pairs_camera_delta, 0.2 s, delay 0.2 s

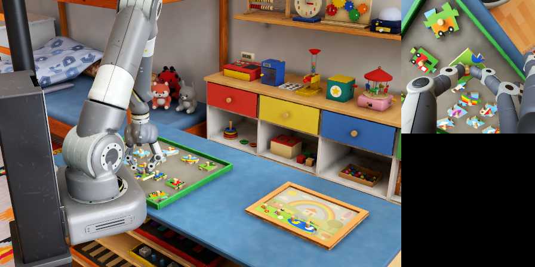R -198 119 1681, 1 92 39, -100 1 1, 6, tips 0 -17 175, 30 99 175, 0 12 178, -30 99 175. Base. Camera 845, -2 -92 -39

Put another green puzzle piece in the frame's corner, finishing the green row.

position x=+89 y=+13 z=-47 rotation rx=+0.2 ry=+13.0 rz=+5.4 grip=-6 thumb thumb_x=+0 thumb_y=+11 thumb_z=-4 index index_x=+0 index_y=+0 index_z=+0 middle middle_x=+0 middle_y=-17 middle_z=-7 ring ring_x=+0 ring_y=+0 ring_z=+0
